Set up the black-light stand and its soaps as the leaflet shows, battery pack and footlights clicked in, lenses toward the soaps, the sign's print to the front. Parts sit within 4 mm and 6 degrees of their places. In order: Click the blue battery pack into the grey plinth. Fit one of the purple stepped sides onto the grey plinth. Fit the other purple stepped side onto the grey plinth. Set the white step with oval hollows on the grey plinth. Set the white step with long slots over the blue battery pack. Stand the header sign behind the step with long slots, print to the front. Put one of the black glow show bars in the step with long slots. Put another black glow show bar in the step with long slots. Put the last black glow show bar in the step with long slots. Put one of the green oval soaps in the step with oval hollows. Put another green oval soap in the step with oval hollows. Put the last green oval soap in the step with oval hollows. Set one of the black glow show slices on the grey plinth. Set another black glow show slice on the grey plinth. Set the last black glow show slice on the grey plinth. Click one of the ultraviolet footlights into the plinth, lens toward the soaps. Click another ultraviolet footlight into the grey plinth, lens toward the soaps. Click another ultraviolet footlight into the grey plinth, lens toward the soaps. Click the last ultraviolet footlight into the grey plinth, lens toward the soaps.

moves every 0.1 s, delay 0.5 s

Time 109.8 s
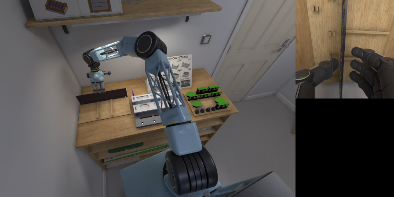C550 R402694434496599490522491403024t500475676i530523678m500523678r470523678e499583388

hold
hold
Rt500502500i500498500m500498500r500499500
Rt500505500i500495500m500495500r500495500
hold
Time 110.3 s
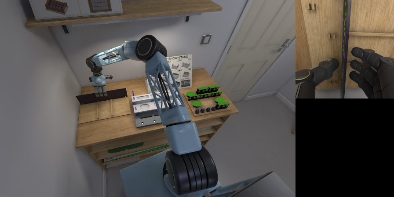C550 R403704434494599491521492403024t500475676i530523678m500523678r470523678e500588390

Rt500505500i500495500m500495500r500495500
Rt500505500i500495500m500495500r500495500
Rt500505500i500495500m500495500r500495500
Rt500505500i500495500m500495500r500495500
Rt500505500i500495500m500495500r500495500
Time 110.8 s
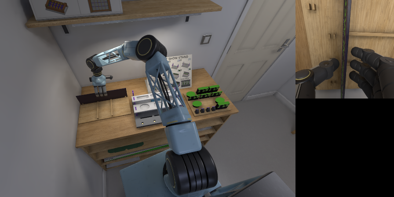C550 R403704434494599491521493403021t500477676i530521678m500521678r470521678e500588390

Rt500505500i500495500m500495500r500495500
Rt500502500i500495500m500495500r500495500
Rt500506497i500497498m500497498r500497498
Rt500520490i500490495m500490495r500491495
Rt500532481i500484492m500484492r500485492
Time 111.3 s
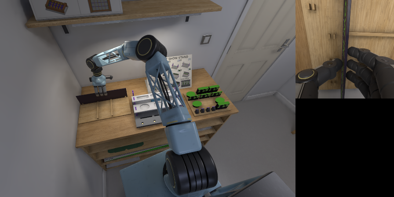C550 R403704434494599491521493403007t500484676i530514678m500514678r470514678e500588390

Rt500534478i500482491m500482491r500482491
R500497499t500533479m500481491
R500484499t500533480r500482492
R501469498t500532480i500482491
R503457492
